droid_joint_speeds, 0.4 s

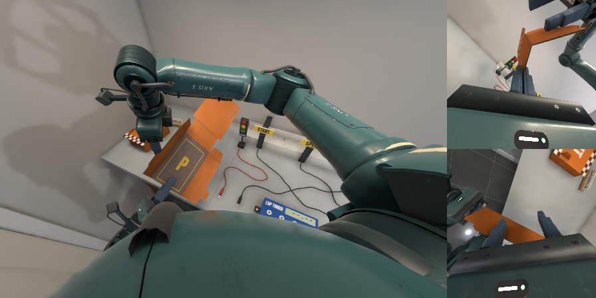R joints 85 10 -76 96 -106 95 1, 448 50 280, 22 13 -97, 97 -16 20, 65. L joints -24 -1 -3 113 -73 50 -62, 372 53 172, 62 -74 25, -68 -36 64, 1. Torso joints 462. Base. Camera 103 -26 587, 62 -22 -75, -33 -94 0

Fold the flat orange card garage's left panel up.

[-0.19, 0.24, -0.23, 0.69, -0.46, -0.05, 0.42, 0.41, 0.01, 0.00, 0.00, -0.01, 0.00, 0.01, -0.01, 1.00, 0.002, 0.000, 0.000, 0.000]
